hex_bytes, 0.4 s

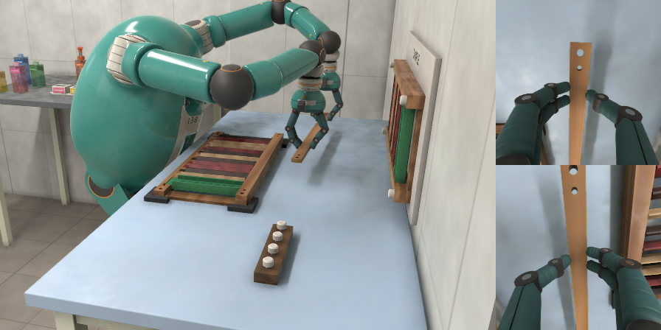R 161 390 1210, 0 100 0, -95 0 31, 21, tips 0 -19 145, 12 19 146, -12 19 146. L 254 390 1496, 0 100 0, 95 -1 -31, 21, tips 0 19 145, 12 -19 146, -12 -19 147. Base. Camera 458, 0 35 94, 100 -1 0

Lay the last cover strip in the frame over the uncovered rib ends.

800800800800800800F3B800800800800800800800800800800800800800800800F3180080981180080080080080D7FA7A664E800
